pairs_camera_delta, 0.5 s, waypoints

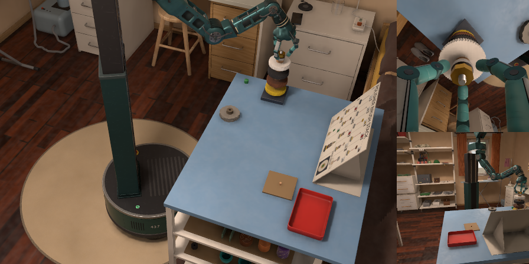R 375 -357 2204, -1 71 70, -100 -7 6, 48, tips 0 -32 152, 28 16 153, -28 16 153. Base. Camera 1545, 1 -71 -70

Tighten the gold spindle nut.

position x=+0 y=+0 z=+1 rotation rx=+0.1 ry=+0.2 rz=+0.3 grip=-20 thumb thumb_x=+0 thumb_y=+11 thumb_z=+0 index index_x=-11 index_y=-6 index_z=+0 middle middle_x=+11 middle_y=-6 middle_z=+0 | base forward=+1 left=+0 turn_left=+0.0
